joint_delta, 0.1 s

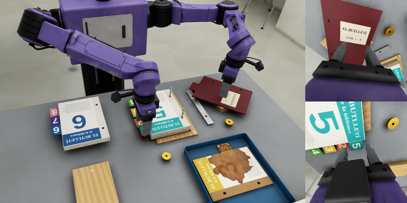R joints 118 4 59 76 -30 -86 -6, 524 23 59, 0 0 -100, 100 -1 0, 58. L joints 97 80 91 110 -45 -120 -65, 451 388 75, 0 0 -100, 70 -71 0, 58. Torso joints 615. Base. Camera 1090 -183 726, -68 28 -68, 33 94 6

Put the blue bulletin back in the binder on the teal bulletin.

R544577490587499503494500 L500499500500500499501500 B500500500
